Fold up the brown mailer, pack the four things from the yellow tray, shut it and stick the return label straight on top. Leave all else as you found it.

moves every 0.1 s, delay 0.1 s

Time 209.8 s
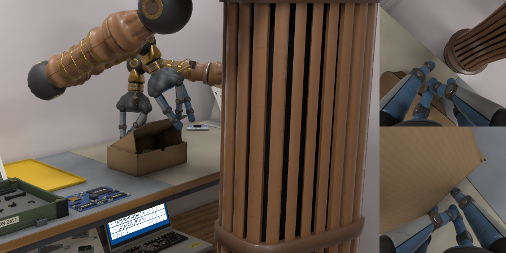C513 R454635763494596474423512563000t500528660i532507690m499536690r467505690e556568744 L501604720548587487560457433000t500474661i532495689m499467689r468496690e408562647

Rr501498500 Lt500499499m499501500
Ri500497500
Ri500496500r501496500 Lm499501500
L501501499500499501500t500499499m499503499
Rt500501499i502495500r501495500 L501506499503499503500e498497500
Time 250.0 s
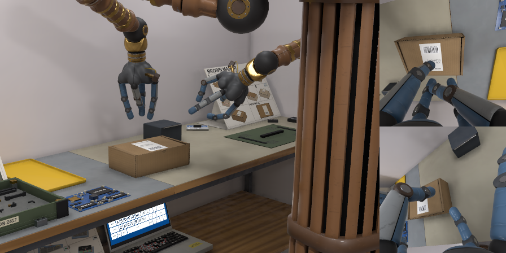C513 R520603766429561534555579473050t500465679i640500663m500535679r354500657e663523773 L463600731503599513487513402000t500472660i532495689m499463691r468496690e432488633

Lm500505499
Lt500499499
Lm500505499
hold
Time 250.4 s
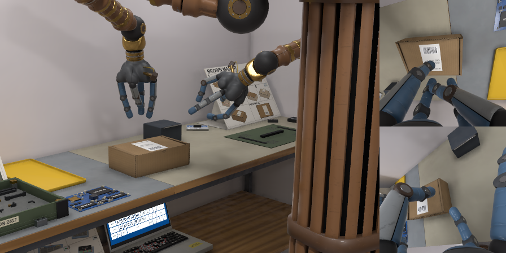C513 R520603767429561534555579473050t500465679i640500663m500535679r354500657e663523774 L463600730505599513487513402000t500473661i532495689m499464691r468496690e431487630

R502498497 L501498497t500499499
R501499497
R501499498
hold
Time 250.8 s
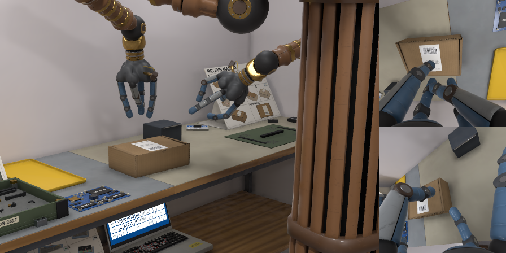C513 R520603766429561534555579473050t500465679i640500663m500535679r354500657e663523774 L463600730505599513487513402000t500473661i532495689m499464691r468496690e431487630

hold
hold
Lt500499500m500503499
hold
Lm500503499
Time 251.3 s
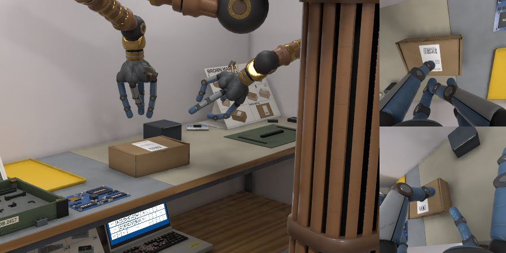C513 R521603766429561534555579473050t500465679i640500663m500535679r354500657e663523774 L463600730505599513487513402000t500473661i532495689m499464690r468496690e431487630

Lt500498498
Lt500498498m500502499
hold
Lm500501500
Lm500499500
hold
Lm500502500
Lt500498499m500500501
hold
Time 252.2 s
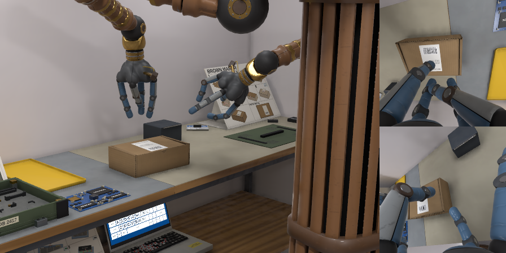C513 R521603766429561534555579473050t500465679i640500663m500535679r354500657e663523774 L463600730505599513487513402000t500472660i532495689m499462690r468496690e431487630

Lm500504499
Lt500501501m500506499
Lt500499499m500506499
Lt500498498m500505499
Lt500498498
Lt500498498
hold
Lm500504499
hold
hold
Lt500499499m500503499
hold
Lm500502499
Lm500501499
hold
Lt500499499m500498501
hold
Lm500498501
Lt500498499m500502500
Lm500503500
Lm500504499
Lt500501501m500506499
Lt500499499m500506499
Lm500504499
Lt500499499m500505499
Lt500498498
hold
hold
Lt500499499
Lm500504499
hold
hold
Lm500503499
hold
Lm500502499
Lm500501499
hold
Lm500498501
Lm500499501
Lm500499500
Lt500499499m500502500
Lm500502500
Lm500503500
Lt500499499
Lm500504499
Lm500505499
hold
Lm500503500
hold
Lm500505499
Lm500505499
hold
Lm500505499
hold
Lt500499499m500504498
hold
Lm500503499
hold
hold
Lm500503499
Lm500501499
Lm500505499
Lm500507498
hold
hold
Lm500503499
Lm500502500
hold
hold
Lt500500499m500505499
hold
Lt500501500
Lt500498498m500501499
Lt500499499
Lt500500499
Lm500502500
Lt500499500m500501500
Lm500502500
Lm500503499
hold
Lm500504499
Lm500502500
hold
Lm500503499
Lm500505499
hold
Lm500503499
Lt500500499m500504499
Lt500501500
Lt500499499m500503499
Lt500498498
hold
Lm500501500
Lt500504504
Lt500499499
Lm500503499
hold
Lt500498498
Lm500502500
Lm500501500
Lm500502500
Lm500504499
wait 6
Lm500503499
hold
Lm500502500
Lm500501500
Lm500502500
Lm500504499
hold
hold
hold
hold
Lm500503499
hold
hold
Lm500502500
Lm500501500
Lm500502499
Lm500504499
Lm500503499
Lm500501500
Lm500502500
hold
Lm500503499
Lm500504499
hold
Lm500502499
Lm500503499
Lm500502499
Lt500504504m500501500
done
